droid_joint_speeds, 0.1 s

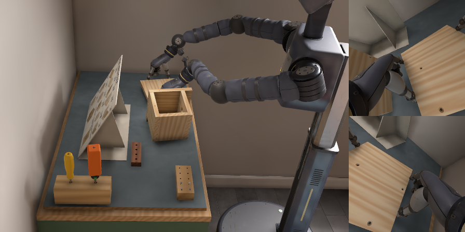R joints 77 44 -100 55 117 -35 -26, 682 -318 60, -5 12 -99, 91 42 1, 70, tips 14 -10 123, 15 107 123, 6 44 75, -10 40 66, -21 39 60. L joints 66 -12 -87 56 28 -81 102, 600 -136 57, 6 -12 -99, -90 -43 0, 72, tips 12 12 123, 14 -108 123, 6 -43 75, -10 -40 66, -21 -39 60. Torso joints 791. Base. Camera 394 1552 1093, 8 -83 -55, -99 -15 8

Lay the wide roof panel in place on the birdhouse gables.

[0.04, 0.00, 0.00, 0.02, -0.03, -0.03, 0.05, 0.28, -0.017, 0.003, 0.000, 0.000, 0.000, 0.000, 0.000, 0.000, 0.000, 0.000, 0.000, 0.000, 0.000, 0.000, 0.000, 0.03, 0.01, 0.03, 0.03, 0.01, -0.04, -0.02, 0.25, 0.012, -0.001, -0.003, 0.000, 0.000, 0.000, 0.000, 0.000, 0.000, 0.000, 0.000, 0.000, 0.000, 0.000, 0.000, 0.000, 0.000, 0.000, 0.00]
